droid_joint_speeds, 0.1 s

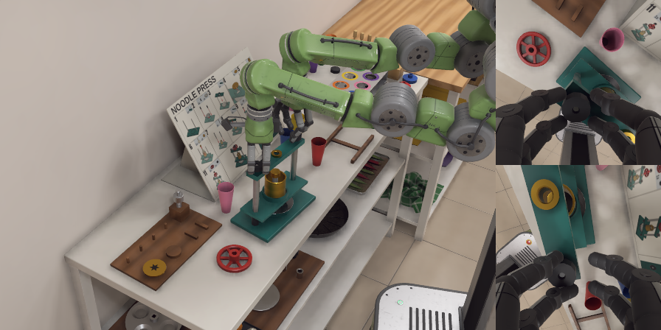R joints -25 11 78 14 46 -129 107, 549 12 219, 1 0 -100, 81 -58 1, 27, tips 21 -24 147, 18 19 147, -18 19 147, -18 -8 142. L joints -3 17 71 16 133 130 -122, 609 173 217, 0 0 -100, 21 -98 0, 26, tips 18 20 147, 18 -21 147, -18 -20 147, -18 19 147. Torso joints 780. Base. Camera 389 1429 1216, 15 -77 -62, -98 -20 1

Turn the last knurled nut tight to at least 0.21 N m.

[0.00, 0.01, 0.00, 0.00, 0.00, 0.00, 0.00, 0.90, 0.000, 0.000, 0.000, 0.000, 0.000, 0.000, 0.000, 0.000, 0.000, 0.000, -0.026, 0.001, 0.02, -0.05, 0.05, 0.01, -0.01, 0.01, -0.03, 0.82, 0.000, 0.000, 0.000, 0.000, 0.000, 0.000, 0.000, 0.000, 0.000, 0.000, 0.000, 0.000, 0.000, 0.000, 0.000, 0.00]
